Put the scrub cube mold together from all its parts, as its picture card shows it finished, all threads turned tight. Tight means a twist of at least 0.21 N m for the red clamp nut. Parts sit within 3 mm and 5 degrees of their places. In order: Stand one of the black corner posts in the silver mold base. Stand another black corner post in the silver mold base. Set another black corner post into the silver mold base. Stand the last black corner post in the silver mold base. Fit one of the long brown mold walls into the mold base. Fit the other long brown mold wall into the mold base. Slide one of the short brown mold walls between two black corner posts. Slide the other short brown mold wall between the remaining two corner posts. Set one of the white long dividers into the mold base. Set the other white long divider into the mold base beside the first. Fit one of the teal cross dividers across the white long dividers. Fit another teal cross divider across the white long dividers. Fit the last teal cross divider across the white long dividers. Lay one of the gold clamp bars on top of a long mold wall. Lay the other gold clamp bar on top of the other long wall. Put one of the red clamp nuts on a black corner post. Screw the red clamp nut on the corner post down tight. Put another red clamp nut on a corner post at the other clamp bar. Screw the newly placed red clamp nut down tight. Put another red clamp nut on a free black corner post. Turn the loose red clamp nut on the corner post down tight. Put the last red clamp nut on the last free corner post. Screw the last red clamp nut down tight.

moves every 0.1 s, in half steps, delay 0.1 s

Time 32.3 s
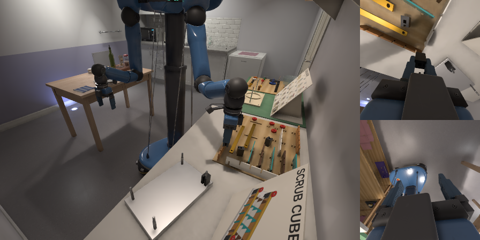C532 R383624489500600500409500541094e419591556 L547612393500600500470500405027e531576467

L397504483500536500500
L399504484499536502500
L401504482499536502500
L401506484499536502500
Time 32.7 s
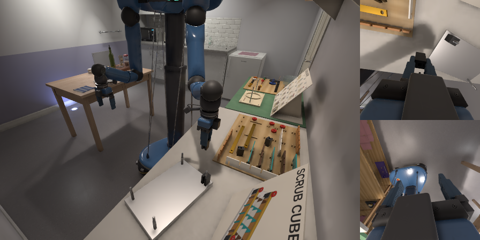C532 R383624489500600500409500541094e419591556 L524613389500600500445500417027e522577466

L406506486500534500500
L425504487500524500500
L444500491499514502500
L466500495
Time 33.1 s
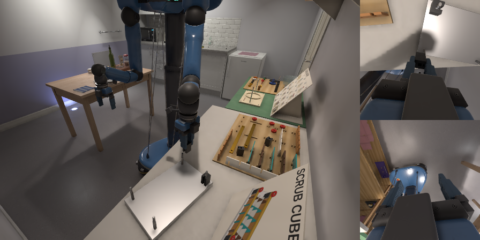C532 R383624489500600500409500541094e419591556 L505614386500600500428500431027e514575463

L484500498
L496500501
hold
hold
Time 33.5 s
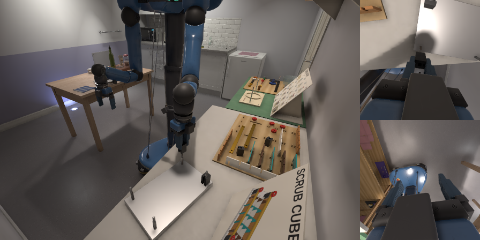C532 R383624489500600500409500541094e419591556 L502614385499600500427499431027e512574463

hold
L501502498
L501506496501500498500
L501508496
L501506496
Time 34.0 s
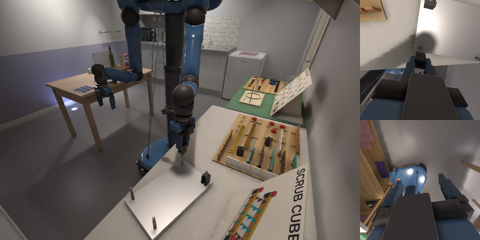C532 R383624489500600500409500541094e419591556 L502615385500600500427500431027e512574462

L501504498
L500504500
L499504502
L500506500
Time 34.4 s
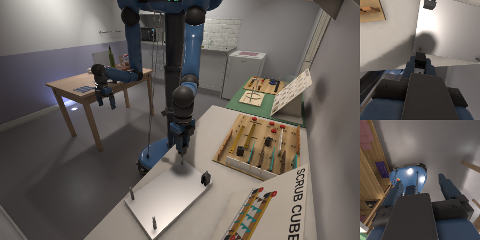C532 R383624489500600500409500541094e419591556 L502617385500600500427500431027e512574462

L500508500
L502510501
L502510501
L500510500
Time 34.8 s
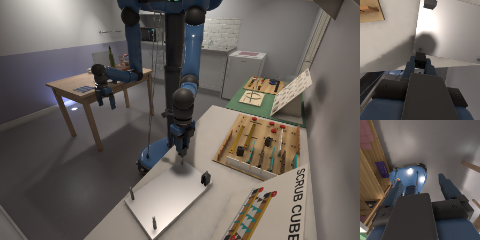C532 R383624489500600500409500541094e419591556 L502619384500600500427500431027e512574463

L499510502
L499510502
L500510500
L500510500
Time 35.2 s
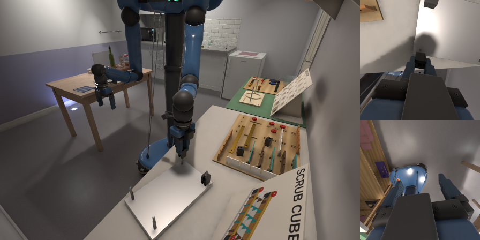C532 R383624489500600500409500541094e419591556 L502621385500600500427500431027e512574463

L500510500
L500510500
L500510500
L499510502
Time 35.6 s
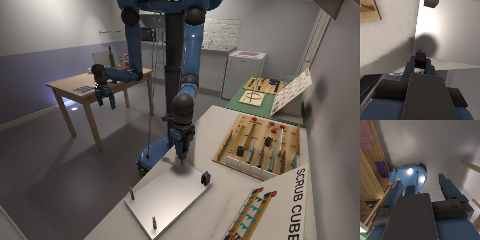C532 R383624489500600500409500541094e419591556 L502624384500600500427500431027e512574463

L499510502
L500508500
L500508500
L500510500
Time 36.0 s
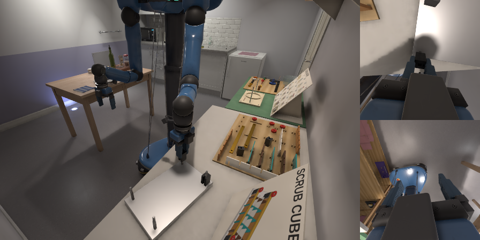C532 R383624489500600500409500541094e419591556 L502626385500600500427500431027e512575463

L502510501
L502510501
L500510500
L500510500
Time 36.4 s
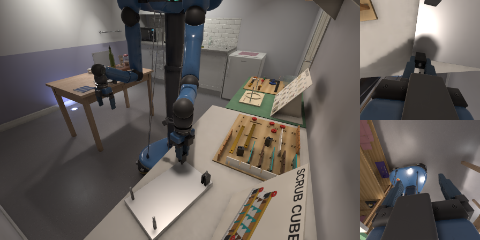C532 R383624489500600500409500541094e419591556 L502628385500600500427500431027e512575464

L500510500
L500510500
L500508500
L500508500
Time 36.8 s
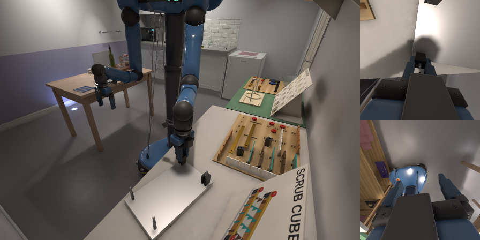C532 R383624489500600500409500541094e419591556 L502631385500600500427500431027e512575464

L500510500
L500510500
L500508500
hold
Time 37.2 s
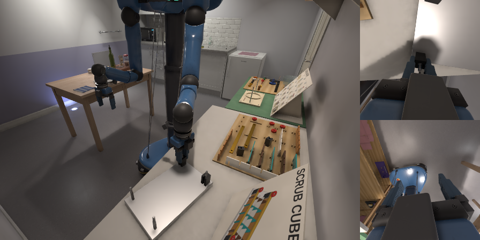C532 R383624489500600500409500541094e419591556 L502633385500600500427500431027e512575464

hold
L500502500500500500510
L500502500500500500508
hold
hold
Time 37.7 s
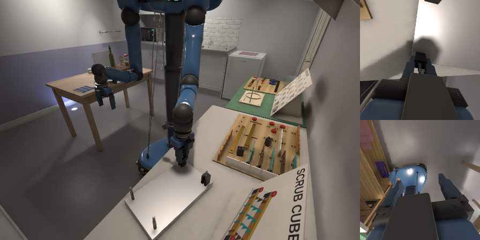C532 R383624490500600500409500541094e419591556 L502633384500600500427500431036e512575464

L499494502
L499478502
L500462500
L500452500
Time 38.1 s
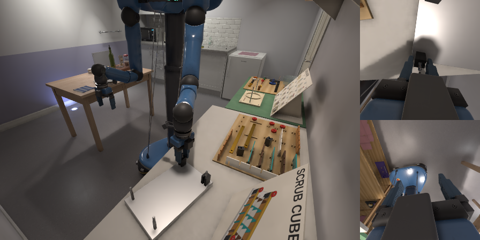C532 R383624489500600500409500541094e419591556 L502632385500600500427500431035e512575464

L504454501
L515470504
L532486511
L557494518
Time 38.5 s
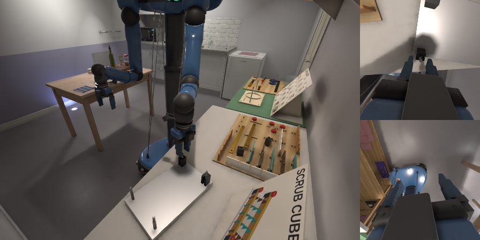C532 R383624489500600500409500541094e419591556 L503623385500600500427500432035e513575464

L578496526
L591498532500502500500
L597500532
L599500532501502498500
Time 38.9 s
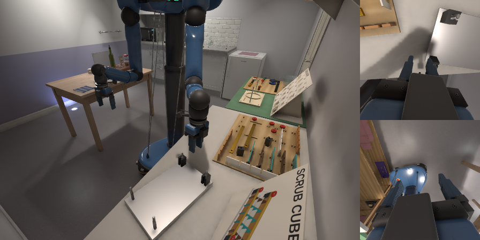C532 R383624489500600500409500541094e419591556 L519622390500600500427500432035e519578469

L600500535502504499500
L601498533
L599498532500502500500
L599500532
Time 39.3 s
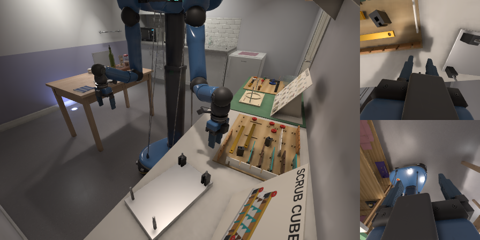C532 R383624489500600500409500541094e419591556 L541622397500600500425500433035e527580474

L599500532501502498500
L599498532
L599498532500502500500
L599498532500504500500
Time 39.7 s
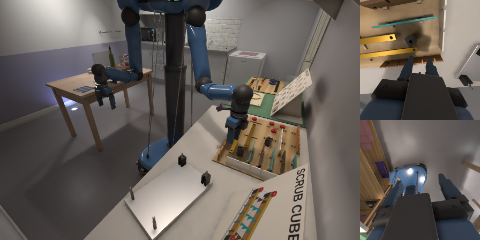C532 R383624490500600500409500541094e419591556 L561622404500600500424500435035e534581476

L600498535
L600500535501502498500
L599500532
L599500532500502500500
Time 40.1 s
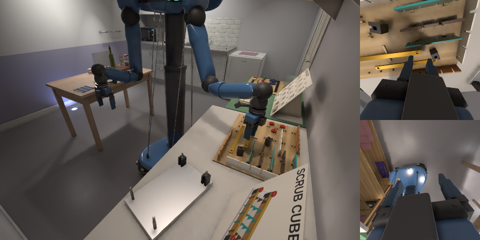C532 R383624489500600500409500541094e419591556 L586621412500600500423500436035e543579477

L597502532
L591510530501502498500
L580518527501502498500
L555524520
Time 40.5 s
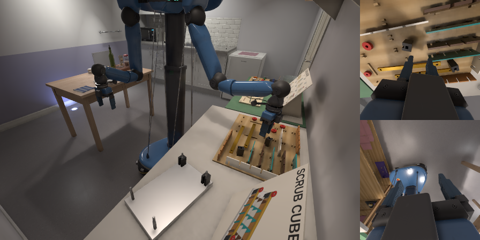C532 R383624489500600500409500541094e419591556 L607623419500600500422500437035e554575477

R500500500 L532528511
L513522504
L502512501
hold
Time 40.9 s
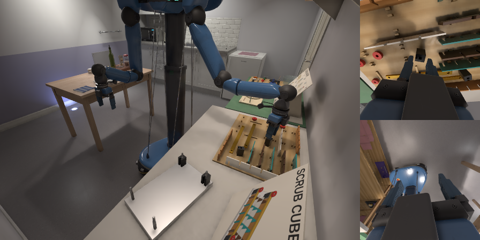C532 R383624489500600500409500541094e419591556 L616628421500600501422500438035e558572477

hold
hold
L500512500
L501522498
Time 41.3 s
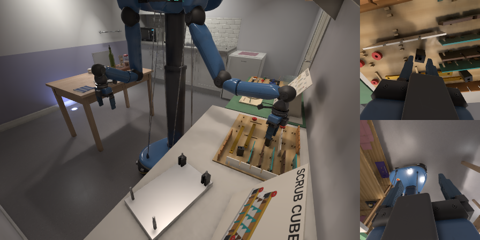C532 R383624489500600500409500541094e419591556 L615629421500600500422500438035e558572477

L501526498498500499500
L500526500
L499526502
L500520500
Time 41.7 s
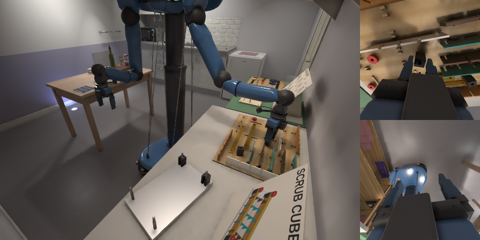C532 R383624489500600500409500541094e419591556 L616633421500600500422500438035e558573477

L500512500
L500506500
hold
hold
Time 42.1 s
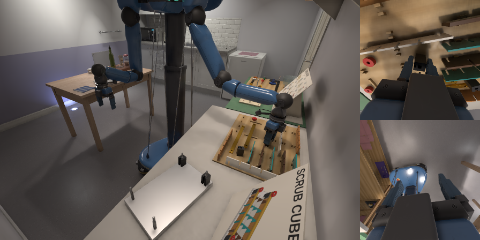C532 R383624489500600500409500541094e419591556 L616638421500600500422500438035e558572477

L500498500500500500465
hold
hold
hold
hold
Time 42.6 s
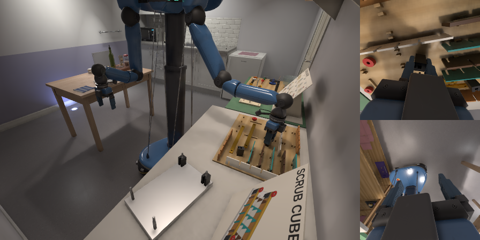C532 R383624489500600500409500541094e419591556 L616638421500600500422500438028e558572477

hold
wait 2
L500482500
L500464500
L496456499
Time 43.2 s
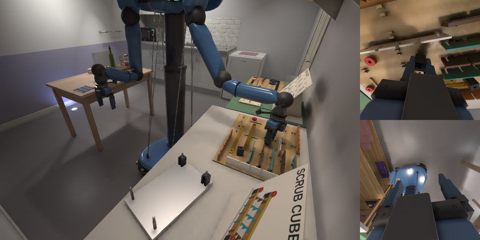C532 R383624489500600500409500541094e419591556 L616635421500600500422500438027e558572477

L487458494
L470462481
L451466467
L430474453500498500500
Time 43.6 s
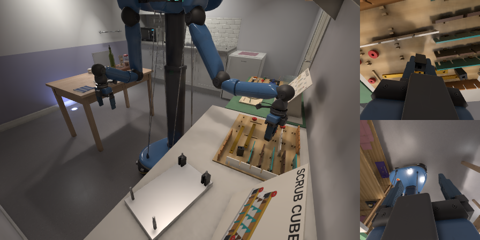C532 R383624490500600500409500541094e419591556 L611626418500600500422500438027e556573476

L416482445500496500500
L411486441500496500500
L411488441499496502500
L411490441499496502500
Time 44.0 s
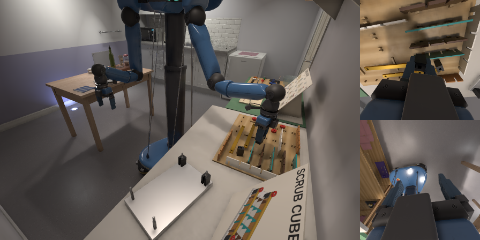C532 R383624489500600500409500541094e419591556 L592622406501600500423500436027e549575472

L413490442499496502500
L413492442500496500500
L411490441500496500500
L411490441499496502500
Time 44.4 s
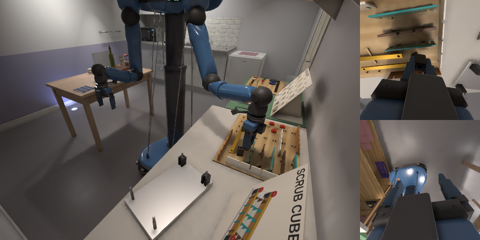C532 R383624489500600500409500541094e419591556 L573620393501600500426501433027e541573466

L411490441499496502500
L411490441
L413490442500496500500
L416490445
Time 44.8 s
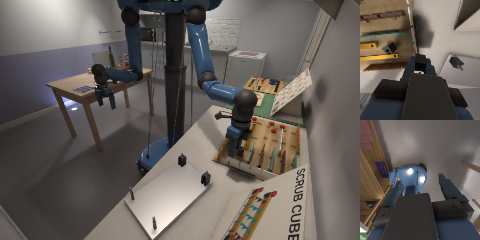C532 R383624489500600500409500541094e419591556 L553618380500600500427500431027e534569458

L423490449498496501500
L441492460
L461494475
L480496488
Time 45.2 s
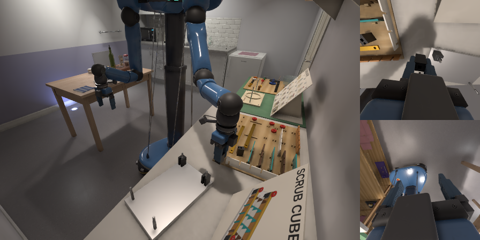C532 R383624489500600500409500541094e419591556 L538617370500600500429500430027e528563450

hold
hold
hold
hold
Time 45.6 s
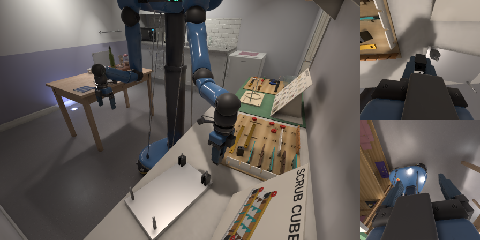C532 R383624489500600500409500541094e419591556 L536616369500600499429499430027e527562449

B501500500
B504498500
B508497500
B513495499
B517494499
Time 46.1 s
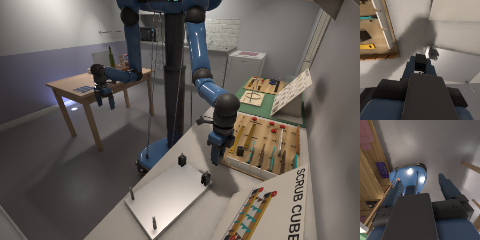C532 R382623488500600499409500541094e418591555 L535616368499600499429499430027e526562448

B521492499
B524491499
B527489498
B530488498
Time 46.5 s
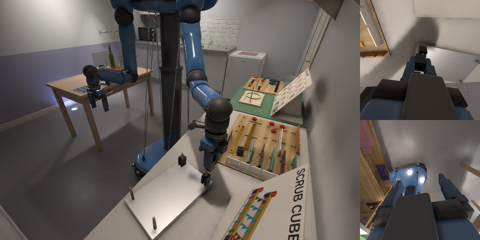C532 R374624481500600500409500542094e411591549 L526616360500600499429499430027e518562441

B532488499
B534488499
B535487498
B536486498
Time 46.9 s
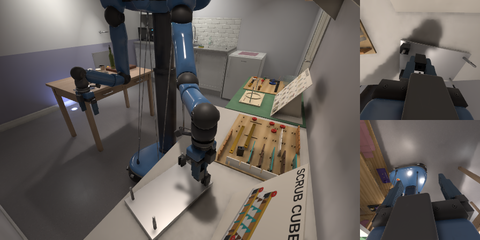C532 R362624470500600500409500542094e400591538 L514616349500600499428499430027e507562430

B536486498
B536486498
B536486498
B535487498
